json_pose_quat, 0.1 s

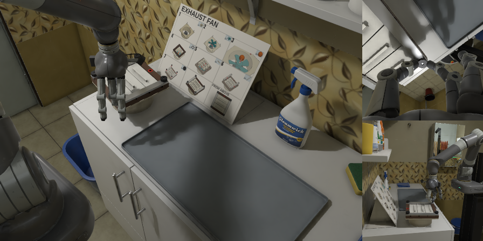R 486 220 125, -5 -4 -100, -77 -63 7, 18, tips 0 -22 175, 30 94 176, 0 20 177, -30 94 176. Camera 26 -463 809, 53 47 -71, 65 -76 -2
{"arm": {"position": [0.486, 0.220, 0.125], "rotation": [0.029, 0.903, -0.429, -0.016], "gripper": 0.018, "thumb": [0.000, -0.022, 0.175], "index": [0.030, 0.094, 0.176], "middle": [0.000, 0.020, 0.177], "ring": [-0.030, 0.094, 0.176]}}

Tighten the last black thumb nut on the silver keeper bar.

{"arm": {"position": [0.486, 0.219, 0.124], "rotation": [0.029, 0.903, -0.429, -0.015], "gripper": 0.022, "thumb": [0.000, -0.024, 0.175], "middle": [0.000, 0.022, 0.178]}}
